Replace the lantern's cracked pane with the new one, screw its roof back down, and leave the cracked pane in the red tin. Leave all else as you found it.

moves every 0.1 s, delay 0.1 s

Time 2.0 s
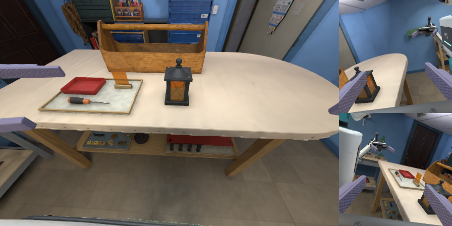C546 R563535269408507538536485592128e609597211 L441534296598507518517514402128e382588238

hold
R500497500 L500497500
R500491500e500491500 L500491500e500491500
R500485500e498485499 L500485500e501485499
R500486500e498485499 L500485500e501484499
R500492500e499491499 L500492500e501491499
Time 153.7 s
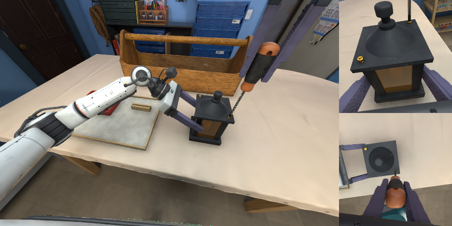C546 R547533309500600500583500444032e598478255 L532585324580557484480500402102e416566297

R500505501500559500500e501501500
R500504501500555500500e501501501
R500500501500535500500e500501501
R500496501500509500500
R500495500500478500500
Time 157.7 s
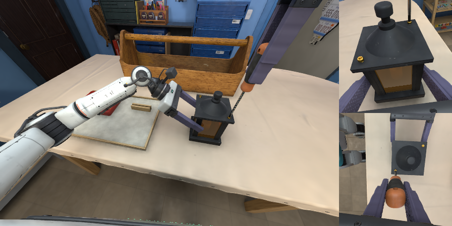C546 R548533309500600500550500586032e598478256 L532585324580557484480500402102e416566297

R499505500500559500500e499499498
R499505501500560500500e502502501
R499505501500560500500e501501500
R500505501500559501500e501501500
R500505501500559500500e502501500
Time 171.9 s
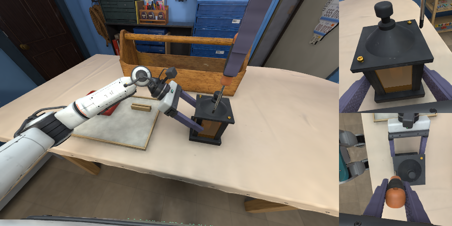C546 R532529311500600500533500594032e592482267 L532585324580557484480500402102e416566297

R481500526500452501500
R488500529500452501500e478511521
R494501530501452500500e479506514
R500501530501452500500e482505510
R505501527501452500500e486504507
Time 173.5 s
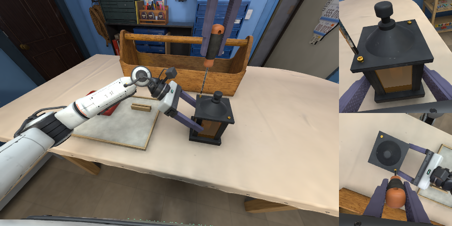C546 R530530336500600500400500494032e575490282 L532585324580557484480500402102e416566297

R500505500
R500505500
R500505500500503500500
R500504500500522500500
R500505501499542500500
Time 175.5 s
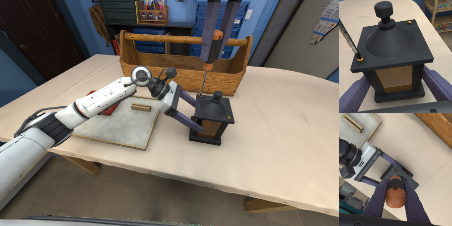C546 R530533336500600500597500524032e570480274 L532585324580557484480500402102e416566297

R499504501500554500500e501500499
R499504501500554500500e501500500
R499504501500555500500e501500500
R499504501500555499500e501501501
R499504501500554500500e500501500
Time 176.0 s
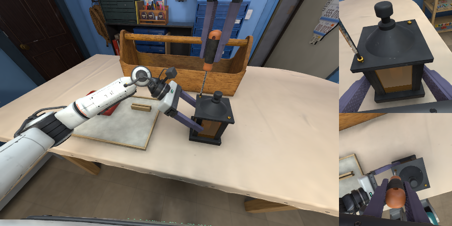C546 R530533336500600500572500430032e569479273 L532585324580557484480500402102e416566297

R500504501500554500500e501501501
R500504501500551500500
R500503501500532500500
hold
hold
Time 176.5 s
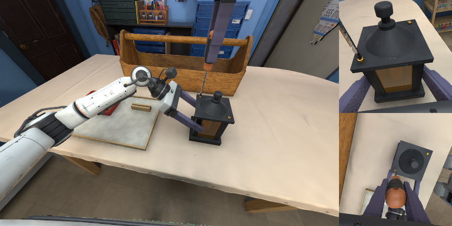C546 R529533336500600500493500400032e568479273 L532585324580557484480500402102e416566297

hold
R500499501
R500495501500496500500
R500494500500476500500
R500497499501454500500
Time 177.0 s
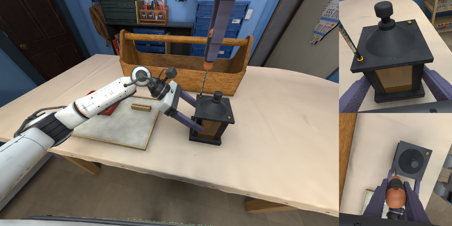C546 R529532336500600500498500400032e567479273 L532585324580557484480500402102e416566297

R501500499501444500500
R500500499500443500500
R500500500500443500500
R501500500500442500500
R501500500500442500500
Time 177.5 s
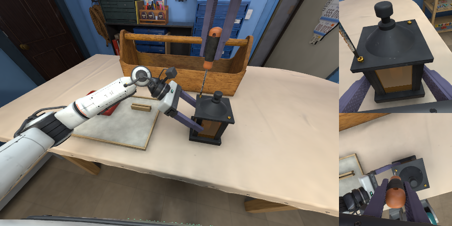C546 R530532336500600500586500448032e572483276 L532585324580557484480500402102e416566297

R501500500500442500500e504506505
R500500500500442500500
R500500499500442500500
R501500500500442500500
R501500500500442500500
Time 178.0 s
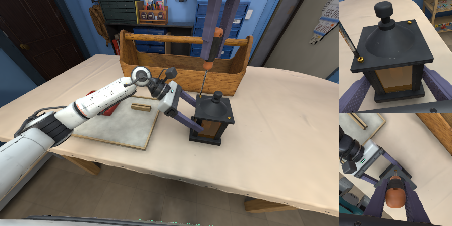C546 R530532336500600500585500553032e574487280 L532585324580557484480500402102e416566297

R500500500500442500500
R500500501500442500500e500506504
R500500501500442500500
R500500500500442500500e499501501
R500500500500442500500
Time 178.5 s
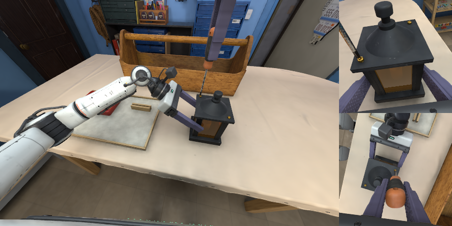C546 R530532336500600500482500598032e576491282 L532585324580557484480500402102e416566297

R499499500500442500500e498498500
R500500501500442500500e498497499
R500499501500442500500
R499500500500442500500e499500500
R499501500500446500500
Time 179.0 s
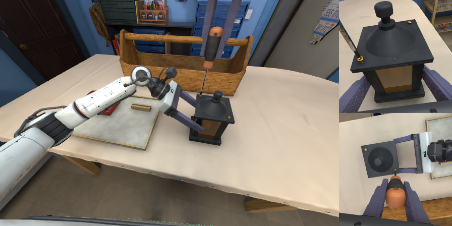C546 R530531336500600500408500539032e575491283 L532585324580557484480500402102e416566297

R500504499500466500500
R501507500500492500500
R500505500500522500500e501497497
R500504500500546499500e499493495
R500504500500556499500e498493495
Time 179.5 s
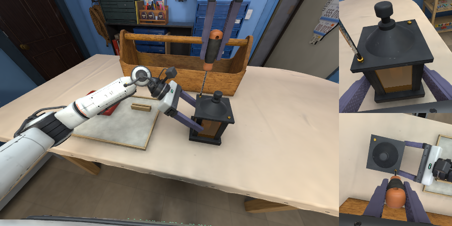C546 R530533336500600500403500523032e576491283 L532585324580557484480500402102e416566297

R500504500500559500500e499493495
R500504500500559500500e498493495
R500504500499559500500e498493495
R500504500500559500500e498493494
R500504500500560500500e497493494
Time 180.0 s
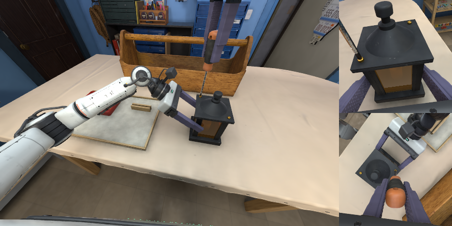C546 R530533336500600500475500597032e575487280 L532586324580557484480500402102e416566297

R500504500500560500500e497493494
R500504500500559500500e496492494
R499503500500559500500
R499503500500559500500
R499504500500559500500
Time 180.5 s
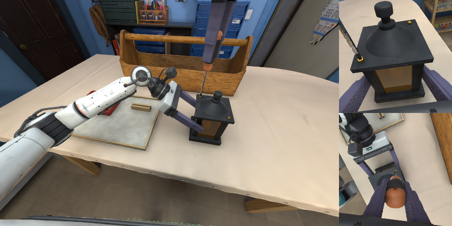C546 R530533336500600500581500558032e572482276 L532585324580557484480500402102e416566297

R499504500500559500500
R499504501500559500500
R499504501500559500500
R499504501500560500500e496497497
R499504501500560500500e500500500
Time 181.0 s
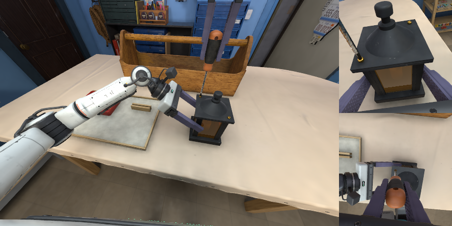C546 R530533335500600500594500465032e569479273 L532585324580557484480500402102e416566297

R499504501500559500500e500500500
R500504501500559500500e501501501
R500504501500559500500e499499500
R500503502500555500500e493495496
R500499501500535499500
